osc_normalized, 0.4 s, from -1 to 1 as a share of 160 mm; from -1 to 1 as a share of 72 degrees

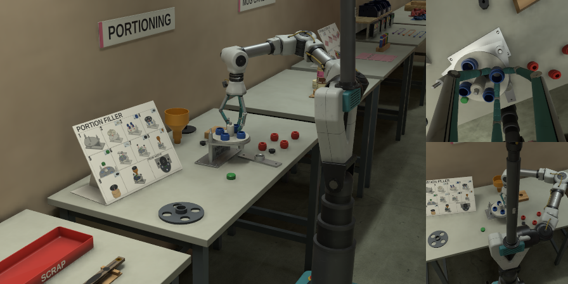R 504 -124 129, 0 0 -100, -82 -57 0, 32, tips 0 -22 199, 19 11 199, -20 12 199. Base. Camera -580 1940 900, 47 -81 -34, -87 -50 0

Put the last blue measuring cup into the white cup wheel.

[-0.005, -0.001, -0.050, 0.000, 0.000, 0.000, 0.80, 0.000, 0.000, 0.000, 0.000, 0.000, 0.000, 0.000, 0.000, 0.000, 0.000, 0.000, 0.000]
